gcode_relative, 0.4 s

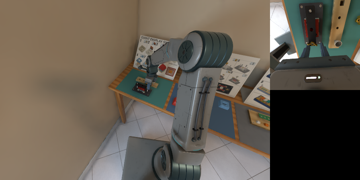R 532 115 69, 0 -1 -100, 95 -30 0, 35. Base. Camera 0 159 635, 64 8 -76, 13 -99 0

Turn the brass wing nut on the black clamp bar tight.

G91 G1 X0.2 Y2.7 Z-0.1 A0.0 B0.0 C0.0 S34.8
